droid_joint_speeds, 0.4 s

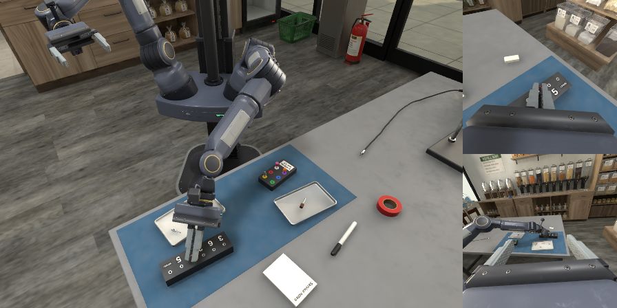R joints 7 -7 -18 107 63 66 77, 443 -246 378, 64 74 -22, 75 -66 -3, 110. L joints 2 75 27 47 91 -27 51, 826 92 50, 78 -7 -62, -9 -100 1, 5. Torso joints 419. Camera 1159 259 701, -73 -12 -68, -12 99 -4

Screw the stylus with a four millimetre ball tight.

[0.00, 0.00, 0.00, 0.00, 0.00, 0.00, 0.00, 0.00, 0.47, 0.26, 1.12, -0.26, 0.90, -0.16, -2.46, 0.98, 0.000]
